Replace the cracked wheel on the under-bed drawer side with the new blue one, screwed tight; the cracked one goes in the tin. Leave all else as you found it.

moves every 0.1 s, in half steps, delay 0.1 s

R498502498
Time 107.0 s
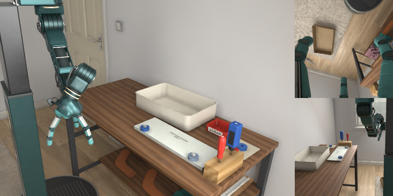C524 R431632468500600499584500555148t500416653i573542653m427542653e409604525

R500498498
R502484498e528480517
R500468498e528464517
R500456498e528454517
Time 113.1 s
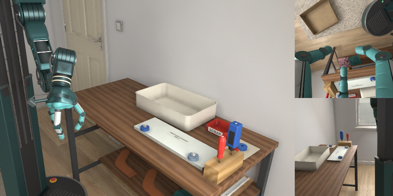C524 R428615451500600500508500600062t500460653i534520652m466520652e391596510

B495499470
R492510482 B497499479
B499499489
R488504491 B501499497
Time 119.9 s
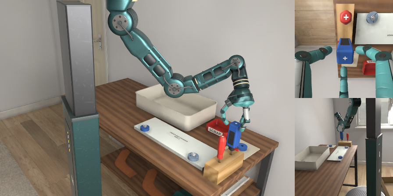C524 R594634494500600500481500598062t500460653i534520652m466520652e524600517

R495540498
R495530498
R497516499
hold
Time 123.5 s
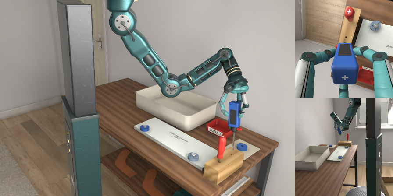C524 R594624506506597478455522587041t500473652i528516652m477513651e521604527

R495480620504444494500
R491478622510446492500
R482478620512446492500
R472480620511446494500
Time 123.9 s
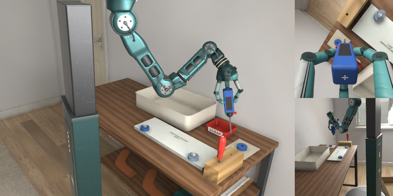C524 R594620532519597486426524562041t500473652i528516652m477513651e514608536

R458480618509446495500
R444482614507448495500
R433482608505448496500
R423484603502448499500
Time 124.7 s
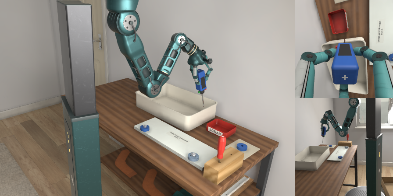C524 R567613579524597509403524495041t500473652i528516652m477513651e498613546

R395490574499456504500
R389492572500456506500
R386492569500458506500t500530484i463479477m531482480
R384492568501460508500
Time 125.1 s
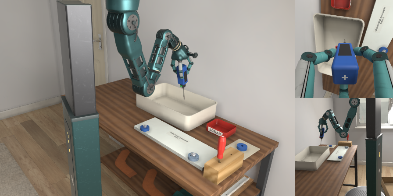C524 R545612595517597515409521464041t500473652i528516652m477513651e491615550

R384494563501462508500
R381496560501462508500
R378498557501464508500
R377500555501466508500
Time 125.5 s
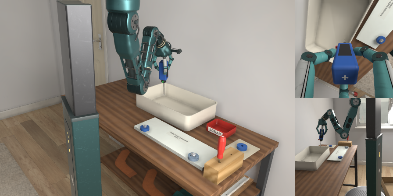C524 R518611610506598519424516438041t500473652i528516652m477513651e482615556

R377502553503468509500
R375506548503472509500
R373512544503476509500
R372518540503480509500
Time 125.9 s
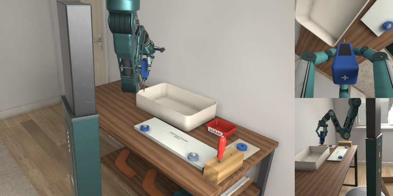C524 R495611619496598521436514424041t500473652i528516652m477513651e475615558

R372522534503484509500
R371526530501488508500
R372532523499494509500
R372538517499498511500
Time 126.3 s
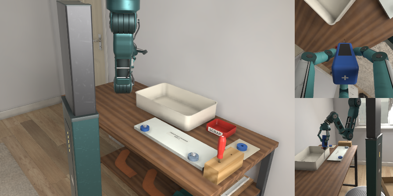C524 R469616626488597522444512418041t500473652i528516652m477513651e465615557

R374544510498504511500
R376548503496508512500
R404538497496510508500
R452520495
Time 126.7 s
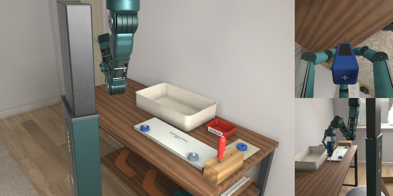C524 R443625628482596520441506419041t500473652i528516652m477513651e457616554

Rm531483481
R500500500
hold
R468514494497504503500
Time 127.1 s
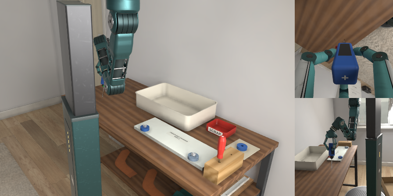C524 R441627627481596520439505421041t500473652i528516652m477513651e455616553

R419540486492514507500
R387560478488524508500
R380568472486532507500
R388572465486536507500
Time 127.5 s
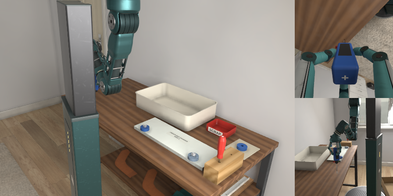C524 R424636624479596517430498429041t500473652i528516652m477513651e451615552

R397576464486540507500
R403580466483542506500
R407588471482544504500
R425592484485542501500
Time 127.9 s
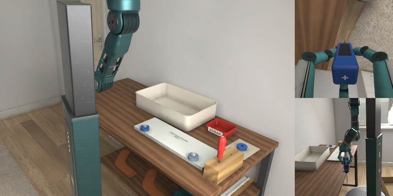C524 R403652616480597512413488453041t500473652i528516652m477513651e440612553

R449594501490538495500
R475586515492532490500
R503566527496520489500i463479476m531483482
R519546531499510490500
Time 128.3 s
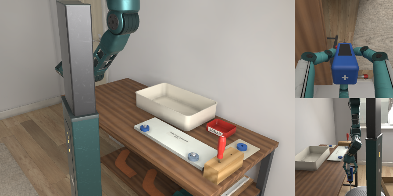C524 R394670617488599510403490478041t500473652i528516652m477513651e428603560

R524526528500504494500
R520510523
R517504519m531483481
R512502515
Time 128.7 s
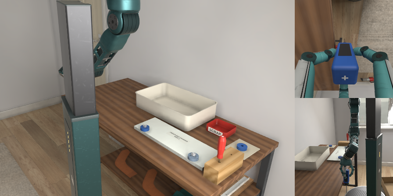C524 R400674622492599510402494480041t500473652i528516652m477513651e427599566

R506504511
R499504504
Rm531484481
Rm531484481
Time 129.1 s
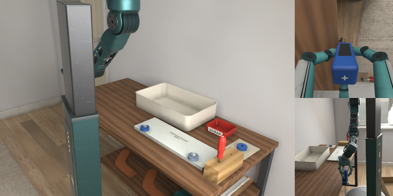C524 R402674624492599510402494480040t500473652i528516651m477513651e428600566

Rm531484481
Rm531484481
R492506503m531484481
Rm531484481
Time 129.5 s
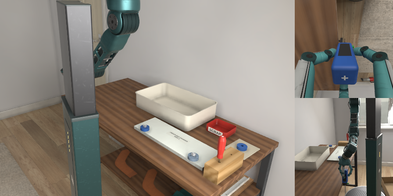C524 R402674623492599510402494480040t500473652i528516651m477513651e428600566

Rm531484481
Rm531484481
Rm531484481
Rm531484481
R483504493m531484481
R466504480m531484481
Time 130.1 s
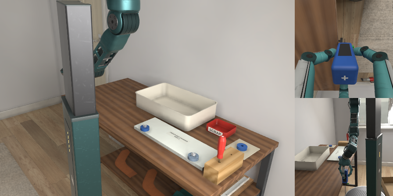C524 R401675623492599510402494480040t500473652i528516651m477513651e428599566

R460484471507496502500m531484482
R464456468518488502500m531484482
R471440464525484504500m531484481
R483426463527482505500m531484481
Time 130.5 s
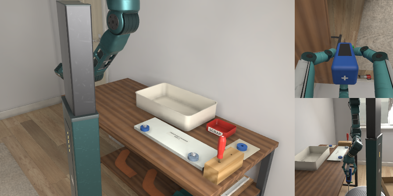C524 R394668617490598518404495474041t500473652i528516651m477513651e428603560

R507412464528478503500m531484481
R534404469527476499500m531484482
R568416483518480492500m531484482
R597436498506488487500m531484482
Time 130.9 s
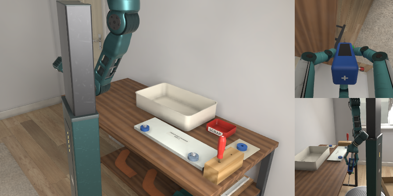C524 R399649610485593535409501458041t500473652i528516651m477513651e437613546

R614454511495492487500t500531483m531484481
R618468518491496486500m531484482
R620476518488500485500m531484482
R623480513488502485500m531484482
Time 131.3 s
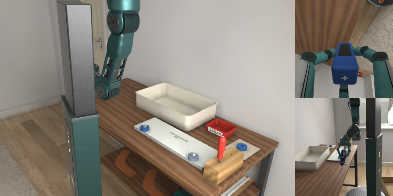C524 R424640612492595531412508453040t500473652i528516651m477513651e449617543

R623482506487504487500m531484482
R623484500487508487500i463479476m531484482
R625484493490510489500m531484482
R624486485490514489500m531484482
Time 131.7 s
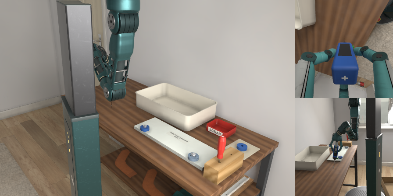C524 R452636613502598521411511456040t500473652i528516651m477513651e457619543

R621488475490516491500m531484482
R618490468491520493500m531484482
R617494458493522492500m531484482
R614496450495526493500m531484482
